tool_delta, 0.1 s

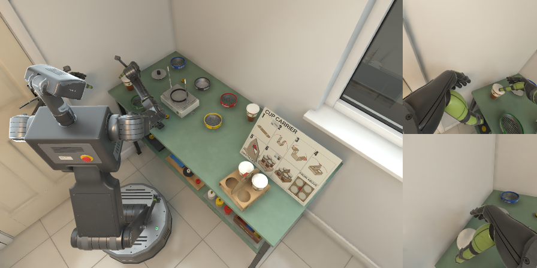R -495 1112 1302, -63 70 33, 47 0 88, 96, tips 15 -12 123, 21 106 124, 4 106 125, -13 107 122, -27 101 104. L -656 1011 1104, 58 71 40, 56 0 -83, 86, tips 15 4 124, 21 -97 125, 4 -97 125, -12 -98 121, -27 -95 107. Base. Camera 1266, -2 81 59, 100 3 0

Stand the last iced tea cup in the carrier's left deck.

R497500514499500500500t500500500i500500500m500500500r500500500l499503498 L500500500500500500501i500499500m500500500r500500500l499498499 B500500500
